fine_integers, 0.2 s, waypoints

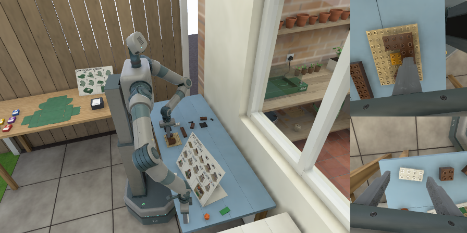R 268 -640 56, 0 0 -100, 7 100 0, 82. L 205 81 61, 0 0 -100, -98 -17 0, 0. Base. Camera 238 -1368 1358, 2 80 -60, 99 -7 -7
26765,-63979,5637,-1120,-31375,26,8174,20458,8133,6095,24056,-20197,10,0,0,0,0

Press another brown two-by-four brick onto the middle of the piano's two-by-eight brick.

26799,-63970,5731,-1119,-31375,26,8174,22891,9974,8242,25081,-18911,-16,4000,-1,-9,-1
